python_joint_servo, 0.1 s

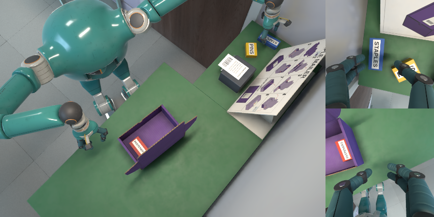R joints 151 77 -90 117 -71 89 -12, 473 -164 136, 21 -2 -98, -11 -99 0, 34, tips 0 -26 146, 12 25 146, -12 25 147. L joints 97 118 -73 65 -75 80 -93, 412 744 72, 15 18 -97, 41 -91 -10, 66, tips 0 42 146, 12 -41 147, -12 -41 147. Torso joints 301. Base. Camera 813 -14 1159, -30 13 -95, 51 86 -4
right.servo_j([2.642, 1.335, -1.572, 2.046, -1.240, 1.550, -0.216])
right.gripper.move(0.034)
right.move_thumb(0.000, -0.026, 0.146)
right.move_index(0.012, 0.025, 0.146)
right.move_middle(-0.012, 0.025, 0.147)
left.servo_j([1.687, 2.066, -1.267, 1.128, -1.308, 1.396, -1.626])
left.gripper.move(0.066)
left.move_thumb(0.000, 0.042, 0.146)
left.move_index(0.012, -0.041, 0.147)
left.move_middle(-0.012, -0.041, 0.147)
torso.move(0.301)
base.move(0.000, 0.000, 0.000)

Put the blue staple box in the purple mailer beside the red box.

right.move_index(0.012, 0.025, 0.147)
left.servo_j([1.685, 2.062, -1.272, 1.119, -1.303, 1.390, -1.634])
left.move_thumb(0.000, 0.043, 0.146)
left.move_index(0.012, -0.042, 0.147)
